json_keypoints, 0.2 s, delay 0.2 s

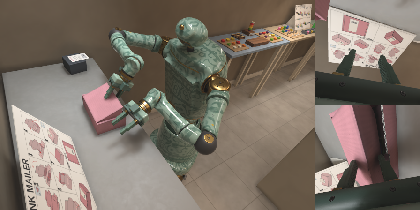R 568 -25 964, 58 0 -82, -82 0 -58, 46. L 623 189 993, 94 16 -31, -17 98 -1, 50. Base. Camera 850 699 1636, -47 -58 -67, -84 53 13
{"right": {"points": [499.1, -24.5, 1062.5, 595.3, -25.1, 983.6, 541.3, -25.1, 945.4]}, "left": {"points": [510.6, 169.8, 1029.6, 617.0, 224.0, 992.3, 629.2, 154.7, 992.8]}, "base": [0.0, 0.0, 0.000]}

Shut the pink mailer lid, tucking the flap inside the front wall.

{"right": {"points": [518.8, -25.2, 1077.1, 601.1, -25.9, 980.1, 522.2, -25.7, 950.0]}, "left": {"points": [510.7, 169.7, 1029.2, 617.0, 223.9, 992.0, 629.2, 154.6, 992.5]}, "base": [0.3, 0.0, 0.000]}
